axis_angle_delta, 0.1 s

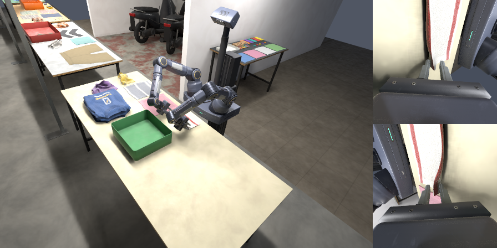R 384 -96 33, -71 0 -71, 71 0 -71, 24. L 385 131 34, -71 0 -71, -71 0 71, 24. Base. Camera 1209 974 1045, -53 -55 -64, -76 64 8

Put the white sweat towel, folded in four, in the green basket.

right position: 1.2 0.0 0.7
left position: 1.2 0.0 0.7
base: 0.0 0.0 0.0
